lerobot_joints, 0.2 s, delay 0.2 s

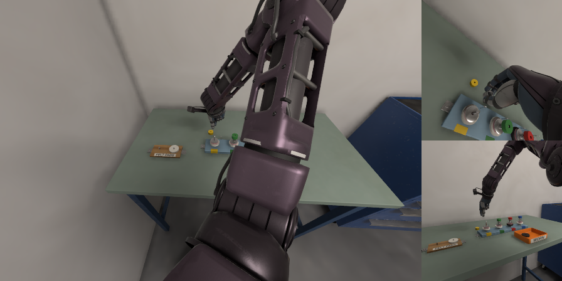R joints -6 135 -40 125 57 -41 126, 312 -501 970, 0 0 -100, 32 -95 0, 8, tips 13 28 105, 20 49 106, 5 48 105, -8 34 53, -18 33 47. Torso joints 648. Base. Head -61 46. Camera 89 -74 1370, 33 -61 -72, -88 -48 0
{"j1.pos": -5.7, "j2.pos": 134.6, "j3.pos": -40.4, "j4.pos": 124.5, "j5.pos": 56.9, "j6.pos": -40.6, "j7.pos": 126.5, "grip.pos": 10, "thumb_x.pos": 12.6, "thumb_y.pos": 28.0, "thumb_z.pos": 104.8, "index_x.pos": 20.2, "index_y.pos": 48.7, "index_z.pos": 106.1, "middle_x.pos": 5.3, "middle_y.pos": 48.2, "middle_z.pos": 105.5, "ring_x.pos": -7.9, "ring_y.pos": 33.8, "ring_z.pos": 52.6, "little_x.pos": -18.0, "little_y.pos": 32.7, "little_z.pos": 47.4, "t1.pos": 647.8, "forward.pos": 0.0, "left.pos": 0.0, "turn_left.pos": 0.0, "pan.pos": -61.2, "tilt.pos": 46.0}

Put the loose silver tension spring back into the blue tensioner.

{"j1.pos": 4.5, "j2.pos": 134.0, "j3.pos": -50.8, "j4.pos": 129.8, "j5.pos": 40.7, "j6.pos": -32.3, "j7.pos": 119.7, "grip.pos": 0, "thumb_x.pos": 13.4, "thumb_y.pos": 34.0, "thumb_z.pos": 103.3, "index_x.pos": 19.6, "index_y.pos": 45.1, "index_z.pos": 105.1, "middle_x.pos": 5.2, "middle_y.pos": 47.4, "middle_z.pos": 104.8, "ring_x.pos": -7.9, "ring_y.pos": 33.8, "ring_z.pos": 53.1, "little_x.pos": -17.8, "little_y.pos": 32.7, "little_z.pos": 47.7, "t1.pos": 648.0, "forward.pos": 0.0, "left.pos": 0.0, "turn_left.pos": 0.0, "pan.pos": -61.2, "tilt.pos": 46.0}
